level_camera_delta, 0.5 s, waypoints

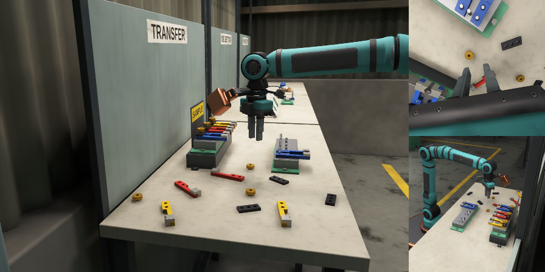R 162 282 1032, 1 100 1, 52 0 -86, 27. Base. Camera 406, 0 26 97, 100 2 0

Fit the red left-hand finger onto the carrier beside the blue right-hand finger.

R362542428499391500500 B500500500
